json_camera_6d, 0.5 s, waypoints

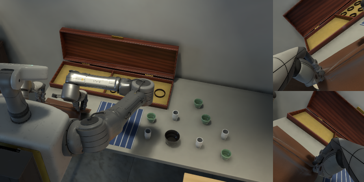R -301 88 1729, -3 74 67, 24 -65 73, 0, tips 17 41 134, 25 54 136, 6 55 134, -11 51 132. L -508 49 1761, -3 74 67, -24 64 -73, 0, tips 17 -41 135, 25 -53 135, 8 -55 135, -11 -51 132. Base. Camera 1382, 2 -70 -72
{"right": {"position": [-0.301, 0.088, 1.729], "rotation": [-0.970, -0.186, 0.155, 0.240, -0.645, 0.725], "gripper": 0.000, "thumb": [0.017, 0.041, 0.134], "index": [0.025, 0.054, 0.136], "middle": [0.006, 0.055, 0.134], "ring": [-0.011, 0.051, 0.132]}, "left": {"position": [-0.508, 0.049, 1.761], "rotation": [0.971, 0.183, -0.157, -0.238, 0.642, -0.729], "gripper": 0.000, "thumb": [0.017, -0.041, 0.135], "index": [0.025, -0.053, 0.135], "middle": [0.008, -0.055, 0.135], "ring": [-0.011, -0.051, 0.132]}, "base": [0.000, 0.000, 0.000]}

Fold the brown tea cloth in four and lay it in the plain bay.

{"right": {"position": [-0.302, 0.082, 1.717], "rotation": [-0.970, -0.185, 0.155, 0.238, -0.614, 0.752], "gripper": 0.000, "thumb": [0.022, 0.079, 0.114], "index": [0.019, 0.032, 0.125], "middle": [0.006, 0.046, 0.130], "ring": [-0.011, 0.052, 0.132]}, "left": {"position": [-0.509, 0.044, 1.750], "rotation": [0.971, 0.183, -0.156, -0.237, 0.615, -0.752], "gripper": 0.000, "thumb": [0.022, -0.081, 0.114], "index": [0.019, -0.031, 0.125], "middle": [0.006, -0.043, 0.129], "ring": [-0.011, -0.051, 0.132]}, "base": [0.000, 0.000, 0.000]}
